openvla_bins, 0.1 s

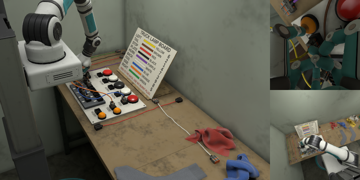R -361 -90 1708, -48 80 35, 53 59 -61, 37, tips 0 -44 147, 25 -9 108, -4 -5 133, -12 25 143, 20 6 93. Base. Camera 894, 1 -84 -54

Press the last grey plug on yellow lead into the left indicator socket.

128 128 128 128 128 128 59 128 128 128 128 128 128 128 128 128 128 128 128 128 128 128 128 128 128
